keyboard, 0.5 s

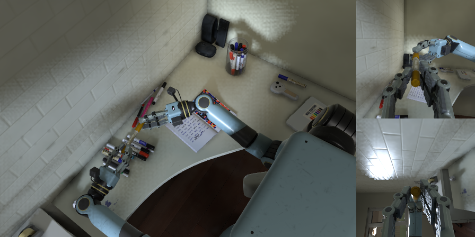R -191 999 617, -96 11 -24, 8 99 13, 18. L -246 1011 524, 49 -14 86, 87 0 -50, 14. Camera 1314, -5 85 53, 100 6 0

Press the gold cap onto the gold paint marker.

R> d1 w3 x18 L> a1 f1 s1 z26
